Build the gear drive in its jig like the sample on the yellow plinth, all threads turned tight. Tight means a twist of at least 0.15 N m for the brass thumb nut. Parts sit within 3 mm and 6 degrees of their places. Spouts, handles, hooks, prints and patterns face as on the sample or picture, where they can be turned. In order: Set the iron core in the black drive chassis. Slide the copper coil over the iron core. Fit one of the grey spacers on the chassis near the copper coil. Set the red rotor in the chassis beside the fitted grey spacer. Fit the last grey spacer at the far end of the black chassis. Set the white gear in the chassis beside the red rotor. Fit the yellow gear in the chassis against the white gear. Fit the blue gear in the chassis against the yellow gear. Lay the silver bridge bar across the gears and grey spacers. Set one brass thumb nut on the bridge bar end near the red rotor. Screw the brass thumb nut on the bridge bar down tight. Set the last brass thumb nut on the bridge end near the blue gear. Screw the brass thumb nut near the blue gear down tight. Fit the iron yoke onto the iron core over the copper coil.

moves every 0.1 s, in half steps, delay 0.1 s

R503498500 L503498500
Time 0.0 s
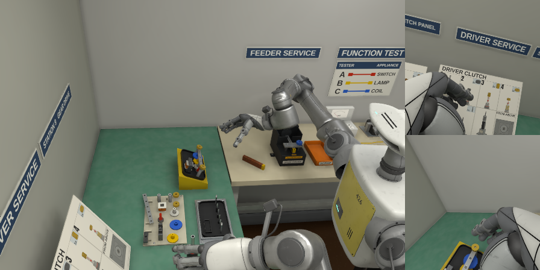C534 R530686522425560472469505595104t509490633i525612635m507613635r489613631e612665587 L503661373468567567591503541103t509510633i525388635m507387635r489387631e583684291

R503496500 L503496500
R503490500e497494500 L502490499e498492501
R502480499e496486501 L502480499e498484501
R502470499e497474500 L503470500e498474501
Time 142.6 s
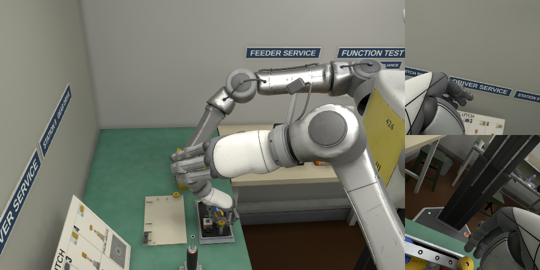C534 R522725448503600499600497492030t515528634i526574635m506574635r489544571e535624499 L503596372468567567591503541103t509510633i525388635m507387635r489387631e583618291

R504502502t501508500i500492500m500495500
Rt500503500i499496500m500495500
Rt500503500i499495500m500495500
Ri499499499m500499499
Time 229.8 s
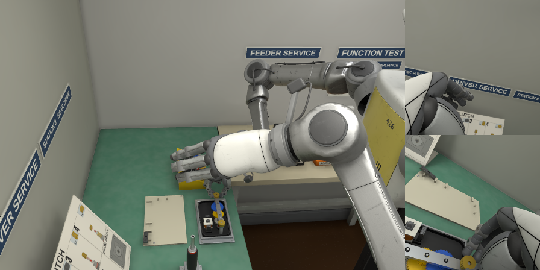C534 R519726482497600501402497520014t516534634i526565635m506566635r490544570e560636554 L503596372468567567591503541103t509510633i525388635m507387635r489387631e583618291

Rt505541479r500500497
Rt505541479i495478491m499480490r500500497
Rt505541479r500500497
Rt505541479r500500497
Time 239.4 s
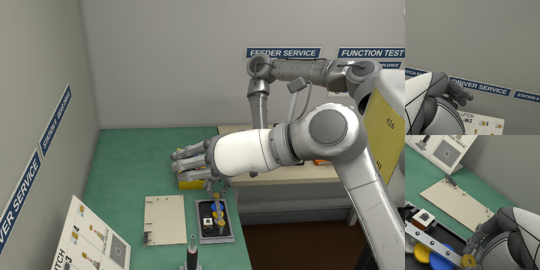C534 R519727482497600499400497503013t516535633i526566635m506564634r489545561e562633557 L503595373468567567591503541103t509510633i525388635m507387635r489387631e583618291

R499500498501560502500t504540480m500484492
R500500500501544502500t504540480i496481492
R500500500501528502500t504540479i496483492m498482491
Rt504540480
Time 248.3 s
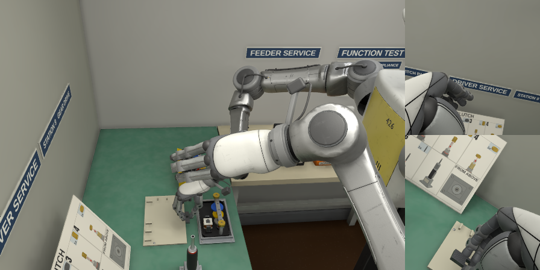C534 R497722452493600493401492490010t516537634i526563635m507563635r489547560e548636537 L503596372468567567591503541103t509510633i525388635m507387635r489387631e584618291

R574518519510500499500t500517494
R546524511507500499500t500517495e505518496
R522520505t500517495e500510494
R508512501t500517494e499504496
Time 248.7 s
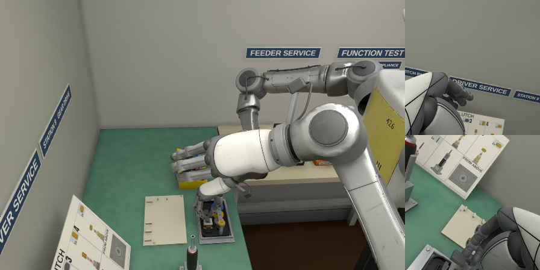C534 R510726455493600499401493489010t516537634i526563635m507563635r489547560e550639538 L503595372468567567591503541103t509510633i525388635m507387635r489387631e584618291

Rt500517494
Rt500517494
Rt500517494
Rt500517494
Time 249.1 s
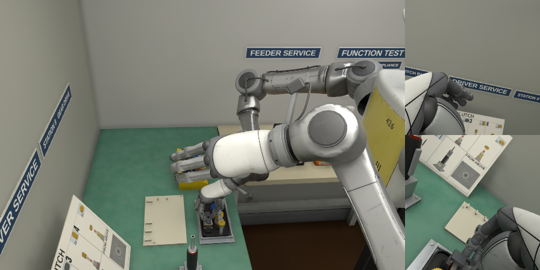C534 R511727455493600499401493489010t516537634i526563635m507563635r489547560e550640538 L503596372468567567591503541103t509510633i525388635m507387635r489387631e584618291

Rt500517494
Rt500517494
Rt500517494
R500498500t500517494
Rt500517494
Rt500517494
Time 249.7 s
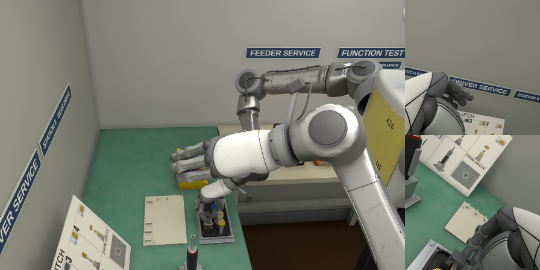C534 R510727455493600500401493489010t516537634i526563635m507563635r489547560e550640538 L503596372468567567591503541103t509510633i525388635m507387635r489387631e584618291

Rt500517494
Rt500517494
R503500503t500517494
R501502504499500496500t499517494
R501502504t499517494
R500502503t499517494
R501504502t499517494
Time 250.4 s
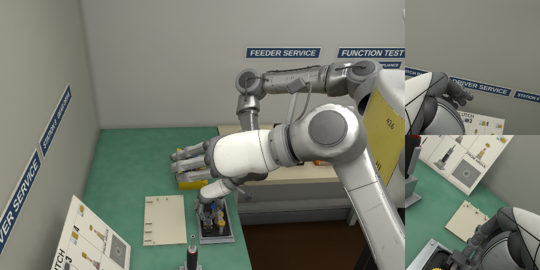C534 R510728455495600499401495489010t516537634i526563635m507563635r489547560e550639538 L503596372468567567591503541103t509510633i525388635m507387635r489387631e584618291

R501506502t499517494
R503506503t499517495
R504506502t499517494
R503506500t499517494
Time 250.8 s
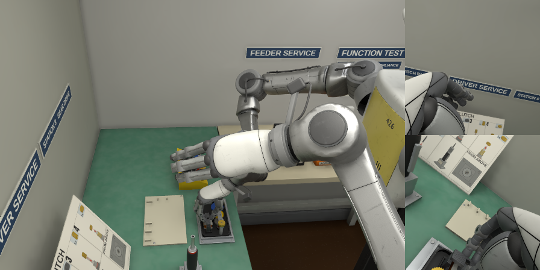C534 R510729456495600499401495489010t516537634i526563635m507563635r489547560e551641538 L503596372468567567591503541103t509510633i525388635m507387635r489387631e584618291

R501506502t499517494m500493497
R501504502t499517494
Rt499517494
Rt499517495
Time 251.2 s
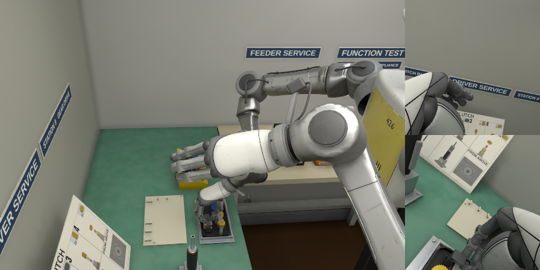C534 R510730455495600499401495489010t516537634i526563635m507563635r489547560e551641538 L503596372468567567591503541103t509510633i525388635m507387635r489387631e584618291

Rt499517495
Rt499517495
Rt499509498i499496499m499496499
Rt500500499i500501500m500499500
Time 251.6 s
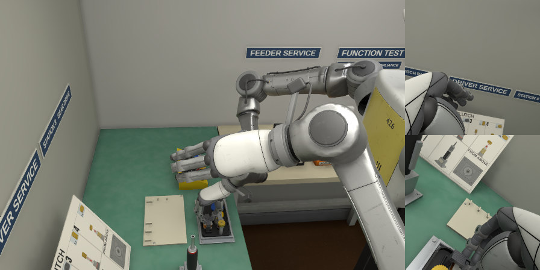C534 R510730455495600499401495489010t516537634i526563635m507563635r489547560e551641538 L503596372468567567591503541103t509510633i525388635m507387635r489387631e584618291

Rm500501500
Rt500500499
Rt500500499i500501500m500502500
Rt500499500i500501500m500502500
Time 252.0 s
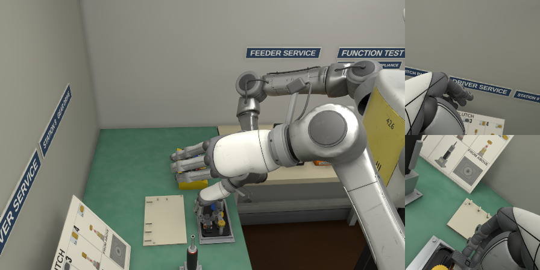C534 R510730455495600499401495489013t516534634i526564635m507564635r489547560e551641538 L503596372468567567591503541103t509510633i525388635m507387635r489387631e584618291

Rt499496500i500505500m500506500
Ri500506500
Rt500498500i500504500
Rm500502500r500498504
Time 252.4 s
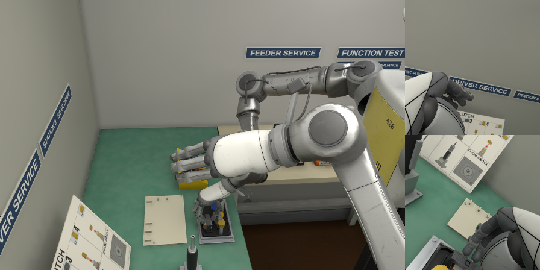C534 R510730455495600499401495489022t515531634i526570635m507570635r489547560e551641538 L503596372468567567591503541103t509510633i525388635m507387635r489387631e584618291

R503492503r500499505
R503482503m499500500r500499506
R503462503m500499500r500499506e493474504
R507440505500500503500r500499505e493462511
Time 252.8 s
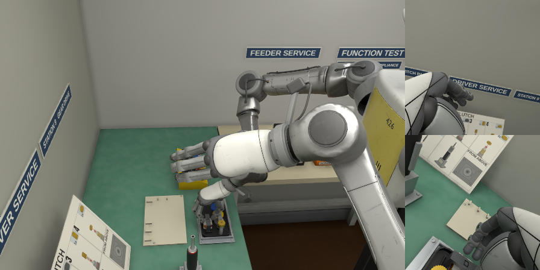C534 R510728456495600499401495489022t515531634i526570635m507570635r489546566e550639539 L503596372468567567591503541103t509510633i525388635m507387635r489387631e584618291

R513426512499502511500i499500500r500498504e501464523
R527424522497502524500e515480537
R536432530496500532500e526496543
R540440535497500537500r500500501e530508542
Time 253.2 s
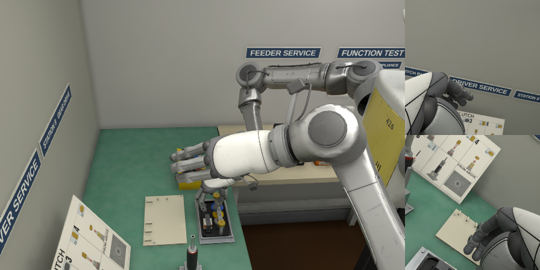C534 R513713458484599498402483490022t515531634i525570635m507569635r489543571e553634546 L503596372468567567591503541103t509510633i525388635m507387635r489387631e584618291

R540448535497500537500e531516537
R538452533497500537500e531518534
R537454532496500535500e529514531
R534456531497502534500e526516525
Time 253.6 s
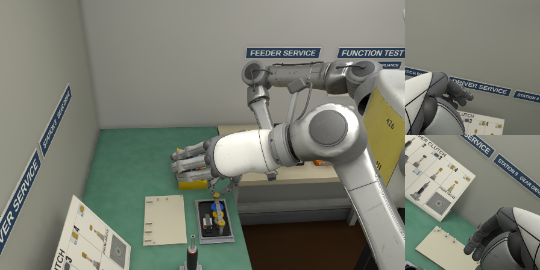C534 R520702465459591496409459490022t515531634i525570635m507569635r489543571e559637553 L503595372468567567591503541103t509510633i525388635m507387635r489387631e584618291

R529464525498502528500e521514519
R520476517498500520500e514508514
R512488508499500511500e505504506
R507496505
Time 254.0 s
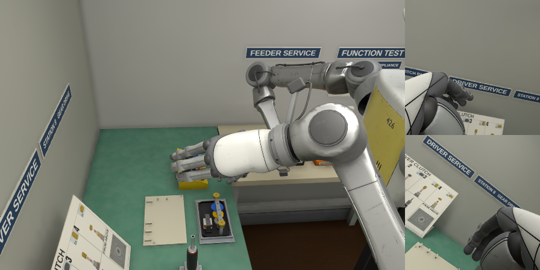C534 R524695469444582494418443492022t515531634i525570635m507569635r489543571e563639556 L503596372468567567591503541103t509510633i525388635m507387635r489387631e584618291

hold
hold
hold
hold
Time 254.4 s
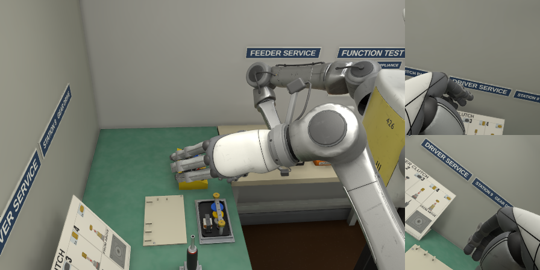C534 R525695470443582495419443492022t515531634i525570635m507569635r489543571e563639556 L503596372468567567591503541103t509510633i525388635m507387635r489387631e584618291

hold
hold
hold
hold
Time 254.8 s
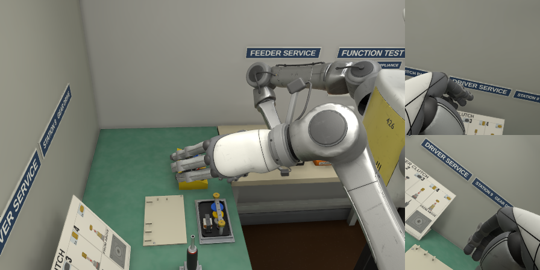C534 R525695470443582495419443492022t515531634i525570635m507569635r489543571e563639556 L503596372468567567591503541103t509510633i525388635m507387635r489387631e584618291

hold
hold
hold
hold
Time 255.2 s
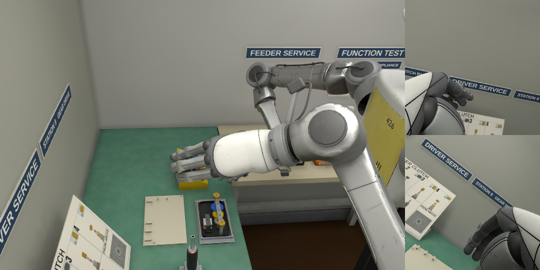C534 R525695470443582495419443492022t515531634i525570635m507569635r489543571e563639556 L503596372468567567591503541103t509510633i525388635m507387635r489387631e584618291

done
